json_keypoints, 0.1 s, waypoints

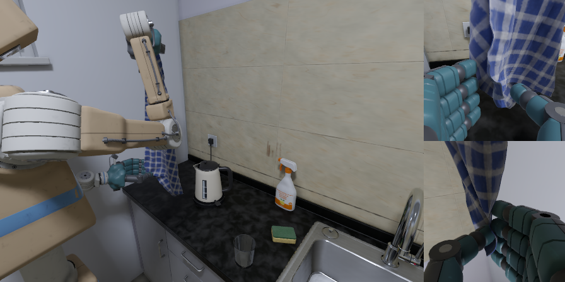R 546 96 1596, 70 70 -14, -68 71 18, 0, tips 0 -12 179, 43 5 183, 14 5 183, -14 5 183, -43 5 183. L 497 185 1016, 93 -32 -17, -33 -95 1, 50, tips 0 39 180, 43 -36 184, 14 -36 184, -14 -36 184, -43 -36 184. Camera -59 -652 1515, 76 55 -34, 58 -81 -3
{"right": {"points": [462.1, 11.7, 1613.0, 552.7, 88.7, 1594.1, 539.1, 103.0, 1597.6], "thumb": [0.0, -11.7, 179.3], "index": [42.7, 5.3, 183.1], "middle": [14.2, 5.3, 183.1], "ring": [-14.2, 5.4, 183.1], "little": [-42.7, 5.2, 183.1]}, "left": {"points": [385.3, 223.2, 1036.3, 485.8, 151.6, 1016.6, 508.5, 217.5, 1016.3], "thumb": [0.0, 39.2, 180.2], "index": [42.7, -36.3, 183.8], "middle": [14.2, -36.3, 183.8], "ring": [-14.2, -36.3, 183.8], "little": [-42.7, -36.3, 183.8]}}

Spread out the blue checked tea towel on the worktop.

{"right": {"points": [462.0, 11.4, 1613.6, 553.0, 88.0, 1594.7, 538.9, 102.8, 1598.5], "thumb": [0.0, 13.1, 165.5], "index": [42.7, -5.5, 177.6], "middle": [14.2, -5.5, 177.6], "ring": [-14.2, -5.5, 177.6], "little": [-42.7, -5.6, 177.6]}, "left": {"points": [397.6, 219.9, 1036.0, 498.0, 148.1, 1016.6, 520.9, 214.3, 1016.3], "thumb": [0.0, 39.3, 180.1], "index": [42.7, -36.4, 183.7], "middle": [14.2, -36.4, 183.7], "ring": [-14.2, -36.4, 183.7], "little": [-42.7, -36.4, 183.7]}}
